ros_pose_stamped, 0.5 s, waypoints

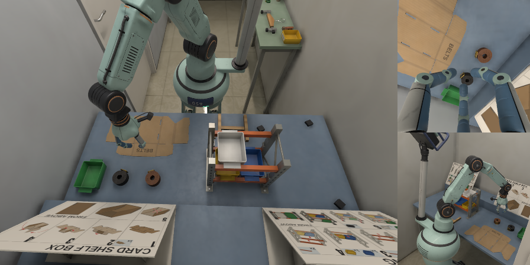R 405 -243 203, 2 0 -100, 100 -1 2, 32, tips 0 -24 147, 21 12 146, -21 12 146. Base. Camera 738 30 842, -52 -3 -86, -3 100 -2
pose: {position: {x: 0.4049, y: -0.2426, z: 0.2031}, orientation: {x: 0.711, y: 0.703, z: 0.009, w: 0.006}}
gripper: {position: 0.0319}
thumb: {thumb_x: 0.0000, thumb_y: -0.0242, thumb_z: 0.1465}
index: {index_x: 0.0208, index_y: 0.0117, index_z: 0.1461}
middle: {middle_x: -0.0207, middle_y: 0.0117, middle_z: 0.1465}
base: {forward: 0.0000, left: 0.0000, turn_left: 0.000}

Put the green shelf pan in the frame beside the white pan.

pose: {position: {x: 0.4194, y: -0.4323, z: 0.1169}, orientation: {x: 0.714, y: 0.700, z: 0.003, w: 0.003}}
gripper: {position: 0.0322}
thumb: {thumb_x: 0.0000, thumb_y: -0.0248, thumb_z: 0.1465}
index: {index_x: 0.0204, index_y: 0.0116, index_z: 0.1461}
middle: {middle_x: -0.0209, middle_y: 0.0116, middle_z: 0.1465}
